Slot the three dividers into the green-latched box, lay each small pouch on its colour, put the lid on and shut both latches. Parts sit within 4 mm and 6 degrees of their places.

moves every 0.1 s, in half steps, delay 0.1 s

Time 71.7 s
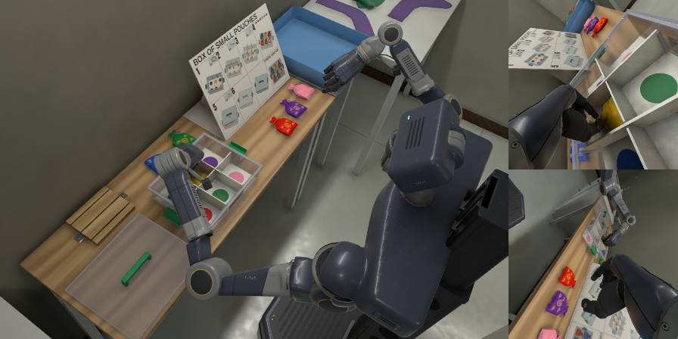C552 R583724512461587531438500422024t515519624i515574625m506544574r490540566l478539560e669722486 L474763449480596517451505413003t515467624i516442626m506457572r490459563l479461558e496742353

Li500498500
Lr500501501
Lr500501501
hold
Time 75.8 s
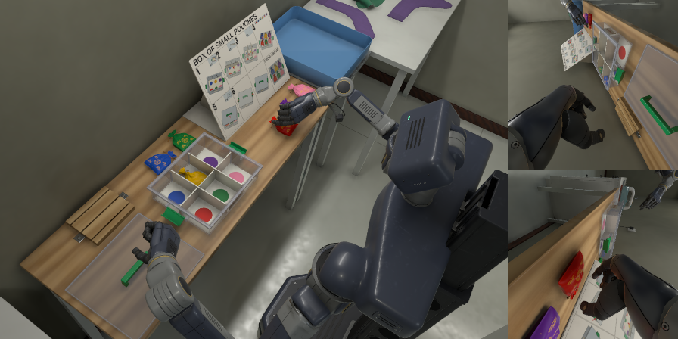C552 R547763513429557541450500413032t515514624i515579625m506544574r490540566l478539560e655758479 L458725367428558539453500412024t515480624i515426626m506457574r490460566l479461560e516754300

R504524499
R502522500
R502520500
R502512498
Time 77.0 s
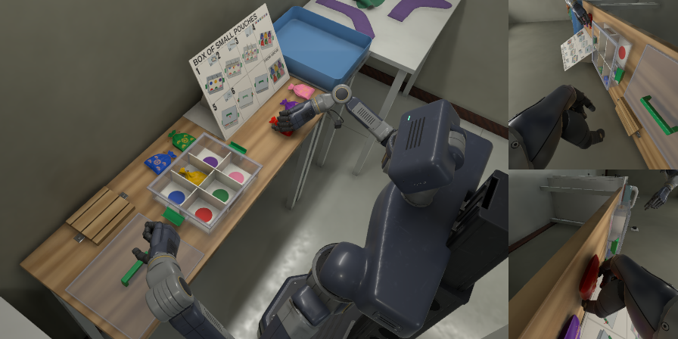C552 R548770513429557542449500414023t515521624i515575626m506543574r490540566l478539560e655762475 L458725367428558539453500412024t515480624i515426626m506457574r490460566l479461560e516754300

Rt500504500i500494500
Rt500505500i500494500
Rt500505500i500493500
Rt500505500i500493500
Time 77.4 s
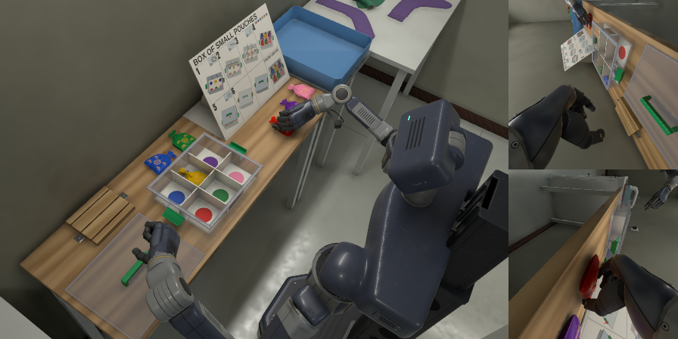C552 R548770513429557542449500414017t515524625i515570626m506543574r490540566l478539560e655762475 L458725367428558539453500412024t515480624i515426626m506457574r490460566l479461560e516754300

Rt500505500i501492500
Rt500506499i501491499
Rt500506499i501491499
Rt500506499i501491499
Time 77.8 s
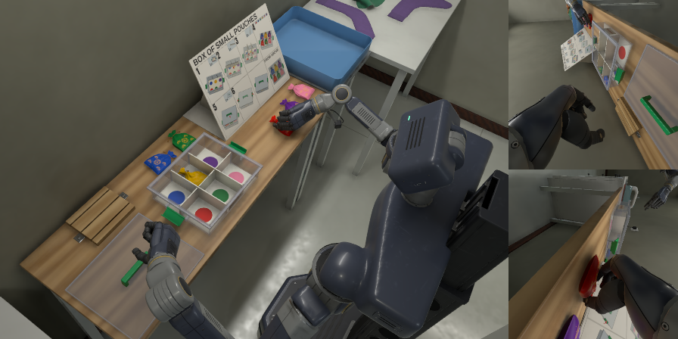C552 R548770513429557542449500414010t515528625i515563626m506543574r490540566l478539560e655762475 L458725367428558539453500412024t515480624i515426626m506457574r490460566l479461560e516754300

Ri501492500
Rt500504500i501492499
Rt500504500i501491499
Rt500505500i501495499
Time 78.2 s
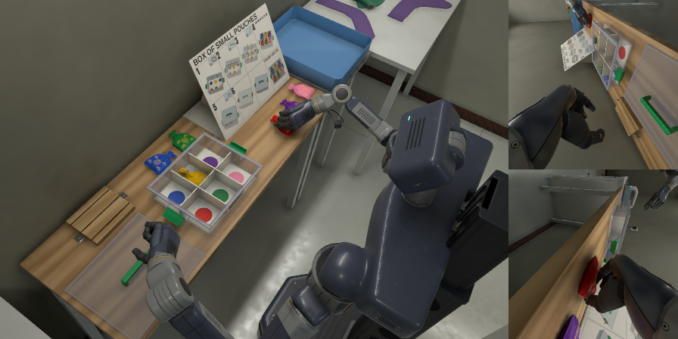C552 R548770512429557542449500414004t515531625i516558627m506543574r490540566l478539560e655762475 L458725367428558539453500412024t515480624i515426626m506457574r490460566l479461560e516754300

Rt500506500
Rt500507500
Rt501504499i501496499
Rt501507498i502491498m500500498r500500498l501500499
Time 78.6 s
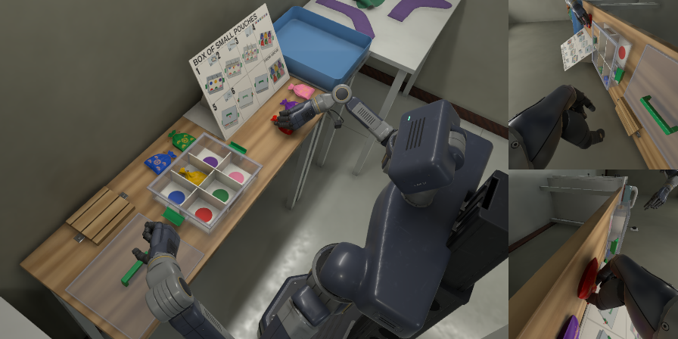C552 R548770512429557542449500414001t514533626i516554626m506543574r490540566l478539560e655762475 L458725367428558539453500412024t515480624i515426626m506457574r490460566l479461560e516754300

Rt501507498m500500497r500500497l501501498
Rm500500497
Rm500500497r500500497l500501498
Rr500501498l500500498
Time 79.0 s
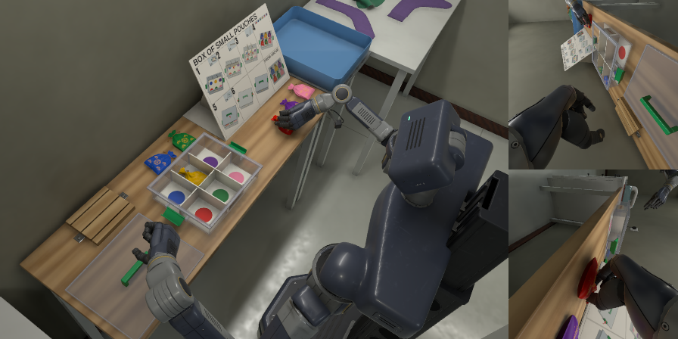C552 R548770512429557542449500414000t515534625i517553626m506544571r490540564l479540558e655762476 L458725367428558539453500412024t515480624i515426626m506457574r490460566l479461560e516754300

hold
hold
hold
hold
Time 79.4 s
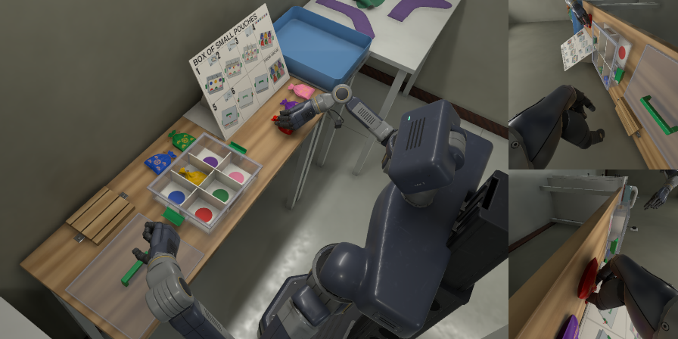C552 R548770512429557542449500414000t515534625i517553626m506544570r490541562l479540556e655762476 L458725367428558539453500412024t515480624i515426626m506457574r490460566l479461560e516754300

hold
hold
hold
hold
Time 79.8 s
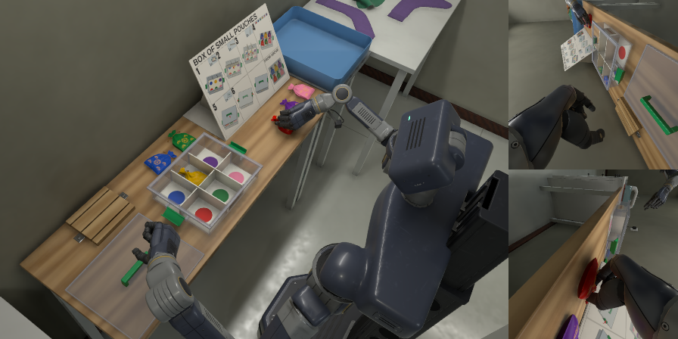C552 R548770512429557542449500414000t515534625i517553626m506544570r490541562l479540556e655762475 L458725367428558539453500412024t515480624i515426626m506457574r490460566l479461560e516754300

hold
hold
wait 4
R500490500
R500476500
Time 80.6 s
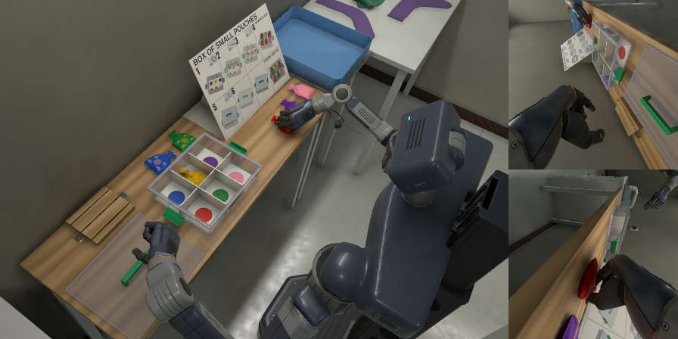C552 R548770512429557542449500414000t514534625i517553626m506544570r490541562l479540556e655762476 L458725367428558539453500412024t515480624i515426626m506457574r490460566l479461560e516754300

R502456498e505476519
R505440493i500493498e509468523
R502430484498502500500e504464527
R492426473498502498500e498462532
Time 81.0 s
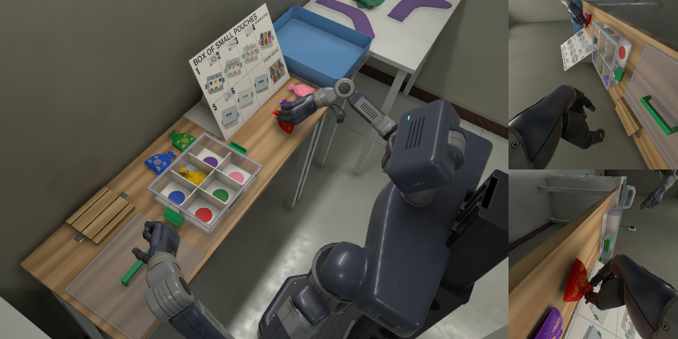C552 R548761512430557542449500414000t514534625i517552626m506544570r490541562l479540556e656757479 L458725367428558539453500412024t515480624i515426626m506457574r490460566l479461560e516754300

R472434452499502496500e489460535
R455444429497502495500t501507498e479460537
R447454414494504497500e469462538
R446462412494504497500t501508498e460460541
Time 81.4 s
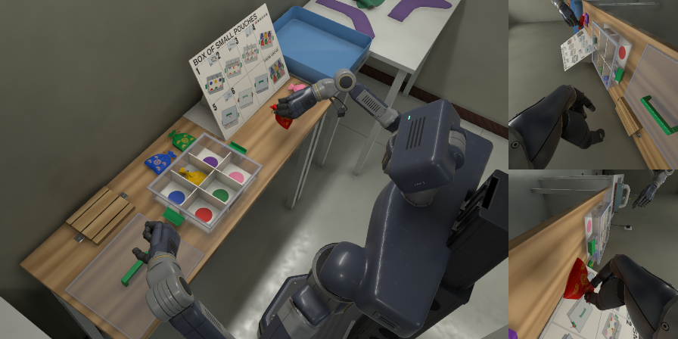C552 R542747502432560542448500415000t514533625i517550625m506544570r490541562l479540556e654748487 L458725367428558538453500412024t515480624i515426626m506457574r490460566l479461560e516754300

R444468409495502495500e448456543
R444472409495502495500i501495498e436452542
R444474409495504495500e426450538
R444474409494504497500t502509498i501494498e417450533
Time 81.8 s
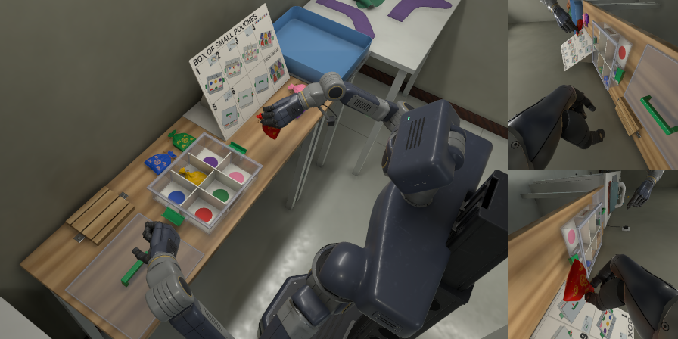C552 R530740483436565541446499416000t513533625i517550625m506544570r490541562l479540556e643738496 L458725367428558538453500412024t515480624i515426626m506457574r490460566l479461560e516754300

R444476409494504497500t502510498
R446478410494502497500
R444480408495502495500
R444482409495504495500
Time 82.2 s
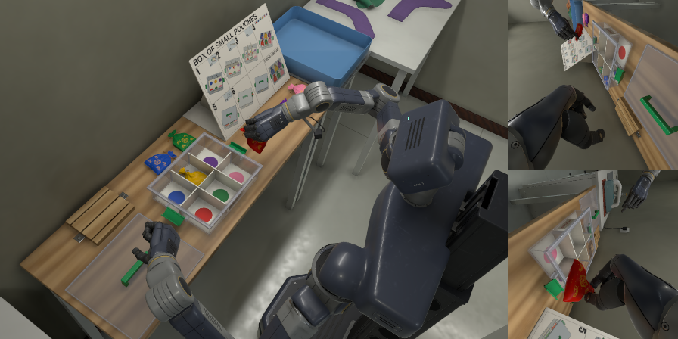C552 R517735463439568540443498418000t513532626i517549625m506544570r490541562l479540556e623727502 L458725367428558538453500412024t515480624i515426626m506457574r490460566l479461560e516754300

R444482409496504497500e387456482
R444482409496502497500e389458471
R444482408494502497500e392464461
R446484410495504495500e396466451
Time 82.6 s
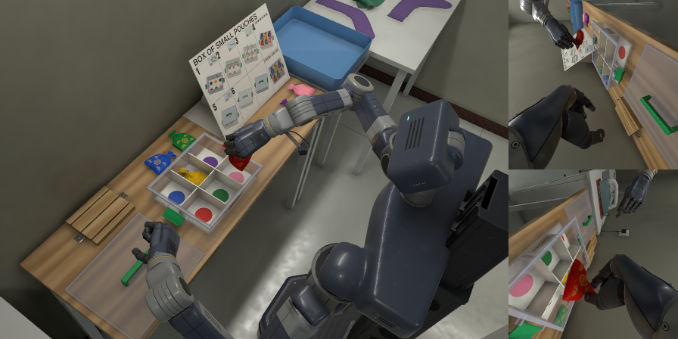C552 R504732443442572539441497419000t513532626i517549625m506544570r490541562l479540556e597718499 L458725367428558538453500412024t515480624i515426626m506457574r490460566l479461560e516754300

R446486410495504495500e403472444
R446490412494502497500e413480440
R454506425496502499500e433492446
R467524445496502499500e455508460
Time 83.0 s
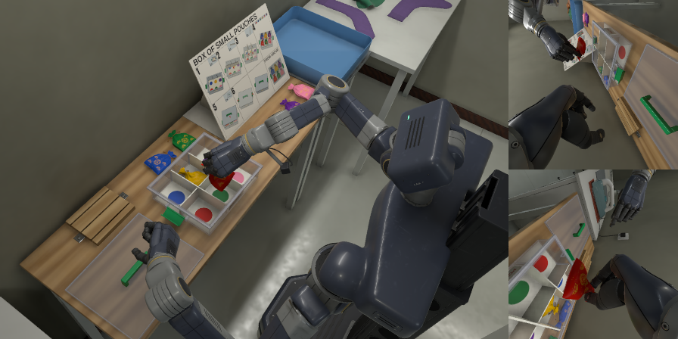C552 R491729423446576538439496421000t513532626i517549625m506544570r490541562l479540556e576711487 L458725367428558539453500412024t515480624i515426626m506457574r490460566l479461560e517754300

R484536472e479518479
R497538492
R504524501
hold
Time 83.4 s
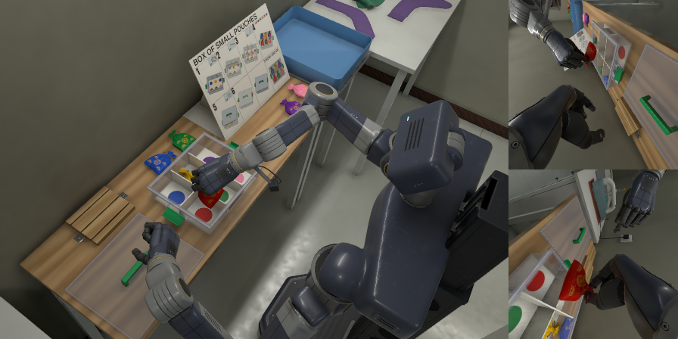C552 R486736415447576537438495422000t514532626i517549625m506544570r490541562l479540556e570714481 L458725367428558539453500412024t515480624i515426626m506457574r490460566l479461560e516754300

hold
hold
hold
hold
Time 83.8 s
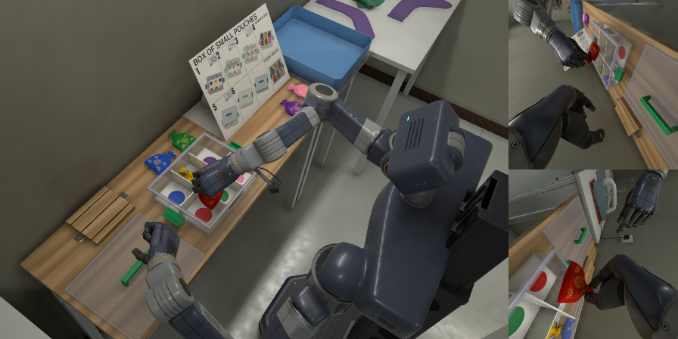C552 R486737415447576537438495421000t514532626i517549625m506544570r490541562l479540556e570715481 L458725367428558539453500412024t515480624i515426626m506457574r490460566l479461560e516754300

R504498503
R503498505
hold
hold
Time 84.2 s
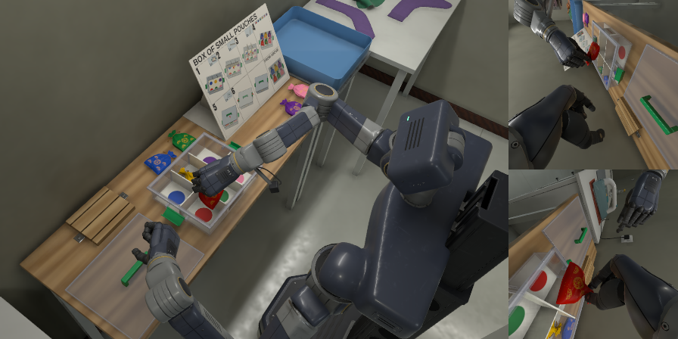C552 R486737416447576537438495421000t513532626i517549625m506544570r490541562l479540556e570715482 L458725367428558539453500412024t515480624i515426626m506457574r490460566l479461560e516754300

hold
hold
hold
hold
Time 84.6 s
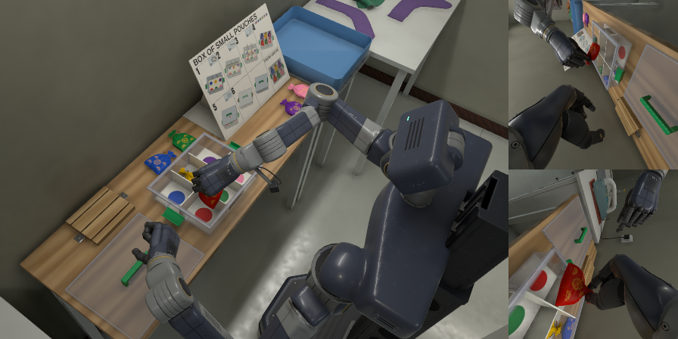C552 R486737416447576537438495421000t513532626i517549625m506544570r490541562l479540556e570715482 L458725367428558539453500412024t515480624i515426626m506457574r490460566l479461560e516754300

hold
R502514498498506502500
R503530496495512503500
R503538496495514505500
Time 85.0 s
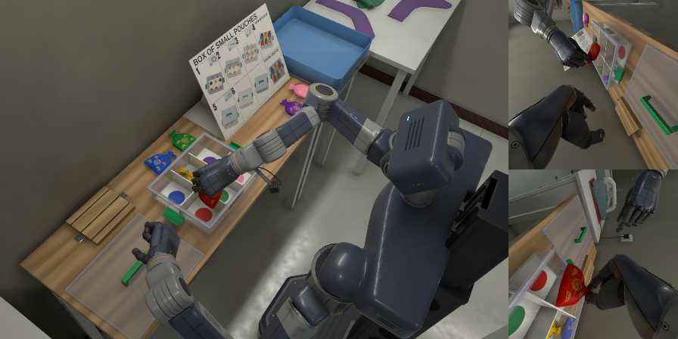C552 R486738416447576537437494423000t513532626i517549625m506544570r490541562l479540556e570715481 L458725367428558539453500412024t515480624i515426626m506457574r490460566l479461560e516754300

R503540496493516505500
R503544496495512503500
R502546498497508504500e501524496
R502544500e504524499
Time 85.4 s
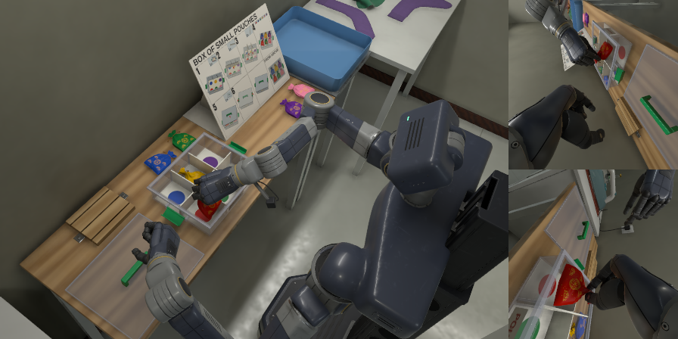C552 R486748415449576540429489430000t513532626i517549625m506544570r490541562l479540556e569723480 L458725367428558539453500412024t515480624i515426626m506457574r490460566l479461560e516754300

R504542503e506528499
R504536503e506522501
R502526500
R502512500t503507498i500500499m500500501r500500501l500500501
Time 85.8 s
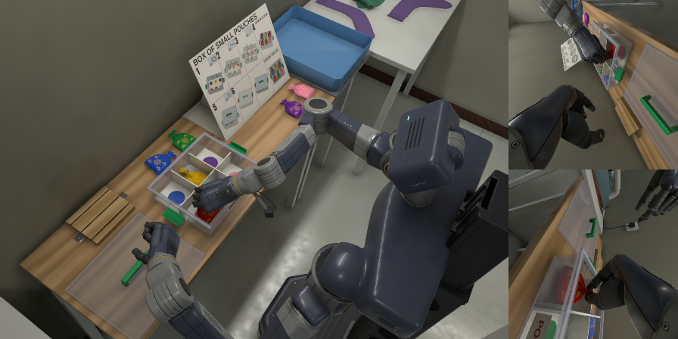C552 R486757415449576540428488431000t513532626i517549625m506544570r490541562l479540556e571728480 L458725367428558539453500412024t515480624i515426626m506457574r490460566l479461560e516754300

Rt503501499i499509501m500500503r500500502l500500502
Rt502496499i498516502m500500504r500499503l501499503
Rt502496499i498518501r500499503
Rt501496499i498519499m500500502r500500502l500500502
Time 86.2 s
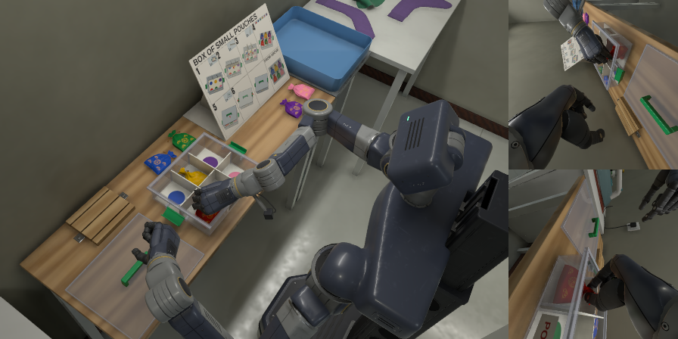C552 R486759415449576540428488431002t514532625i516554626m506543572r490541564l479539558e571729480 L458725367428558539453500412024t515480624i515426626m506457574r490460566l479461560e516754300

Ri499509499r500500501
Ri500501499
hold
Ri500496499
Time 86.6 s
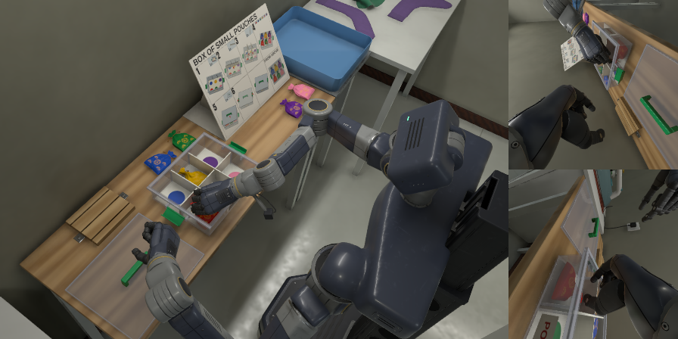C552 R486759415449576540428488431013t515528624i515569626m506543574r490540566l478539560e571729480 L458725367428558539453500412024t515480624i515426626m506457574r490460566l479461560e516754300

hold
hold
hold
R502486500t500497500i500503500
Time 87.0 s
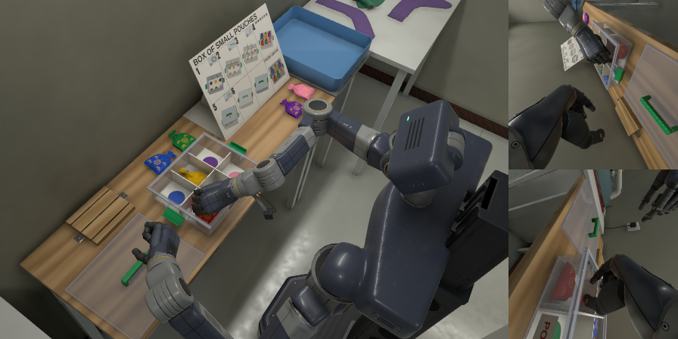C552 R486759415449576540428488431012t515528624i515566625m506543574r490540566l478539560e571729480 L458725367428558539453500412024t515480624i515426626m506457574r490460566l479461560e516754300

R502470500
R505456505i500503500
R510450514500500498500
R526462544499498496500
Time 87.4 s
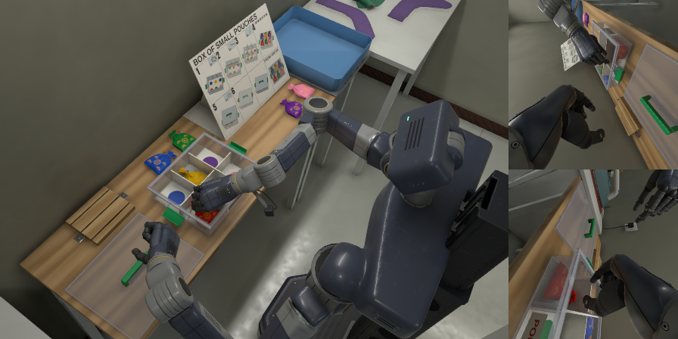C552 R486753416449576540428488431016t515525624i515568625m506543574r490540566l478539560e570726480 L458725367428558539453500412024t515480624i515426626m506457574r490460566l479461560e516754300

R543478572497496495500t500496500i500505500e563486557
R552490590497498494500t500489500i500510500 L504498503
R554496592497498494500
R554500590495496493500
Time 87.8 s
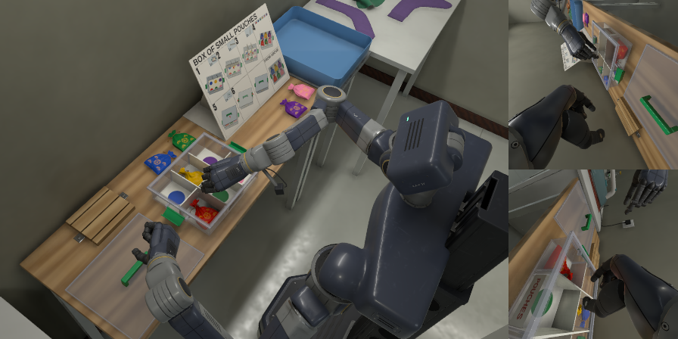C552 R494748429451578538429490430022t515521624i515573625m506543574r490540566l478539560e582723490 L458725367428558539453500412024t515480624i515426626m506457574r490460566l479461560e516754300

R554502590495496491500i500502500e597502542
R554502592497496492500e598500534
R554502594497496492500e597504526
R554502592497496494500e595506517
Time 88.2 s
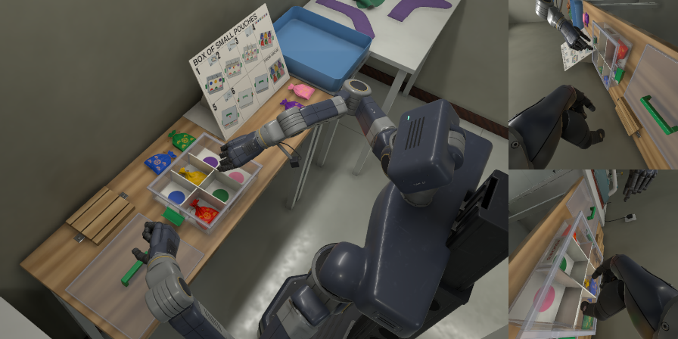C552 R506748449454582534431491428032t515514624i515579625m506543574r490540566l478539560e604724500 L458725367428558539453500412024t515480624i515426626m506457574r490460566l479461560e517754300

R552504592497498494500
R552504592497498492500
R554504592497496492500
R554506590497496492500
